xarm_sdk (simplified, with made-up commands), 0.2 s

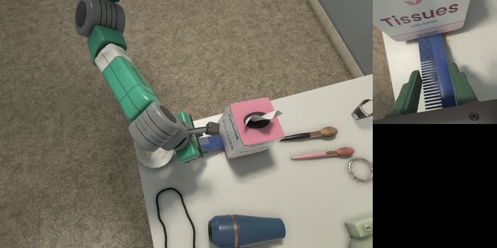R 603 28 60, 0 41 -91, 100 2 1, 39. Camera 767 -21 684, -34 4 -94, 25 97 -5
arm.set_servo_cartesian([603.4, 28.3, 59.9, 179.6, -24.5, 91.1])
arm.set_gripper_position(301)

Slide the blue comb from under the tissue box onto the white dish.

arm.set_servo_cartesian([602.8, -0.4, 62.0, 179.9, -23.5, 90.9])
arm.set_gripper_position(263)
